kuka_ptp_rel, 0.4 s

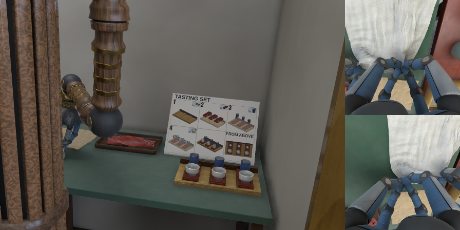R joints -13 6 -28 96 10 -94 -3, 471 116 54, 0 18 -98, 71 70 13, 0, tips 0 -4 177, 13 -1 169, 4 16 175, -12 6 179. L joints -9 -9 15 110 9 -101 -49, 469 265 47, 1 -12 -99, -71 70 -9, 16, tips 0 19 174, 14 0 175, 0 -17 176, -4 2 178. Torso joints 560. Base. Camera -776 -558 617, 95 14 -28, 17 -98 6

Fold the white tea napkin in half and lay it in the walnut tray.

R: PTP_REL {A1 -0.17, A2 0.33, A3 -0.08, A4 0.75, A5 -0.02, A6 -1.46, A7 0.47}
R: GRIP(0.0)
L: PTP_REL {A1 0.98, A2 0.61, A3 1.04, A4 0.77, A5 2.75, A6 -2.01, A7 -1.26}
L: GRIP(0.6)
L: SET_ring({ring_x 1.4, ring_y 0.1, ring_z 1.2})
